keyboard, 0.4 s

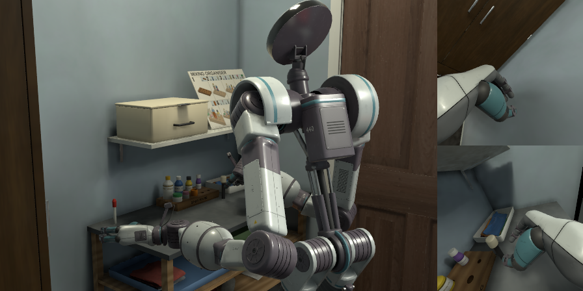R 63 632 2310, -54 65 53, 69 -1 72, 22, tips 21 29 153, 23 88 155, 8 54 93. L -380 620 1647, -77 18 62, 64 9 77, 22, tips 21 -37 154, 30 -80 155, 6 -79 155. Base. Camera 718, 0 19 98, 100 0 0

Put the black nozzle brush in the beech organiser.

R> a16 f4 w21 x1
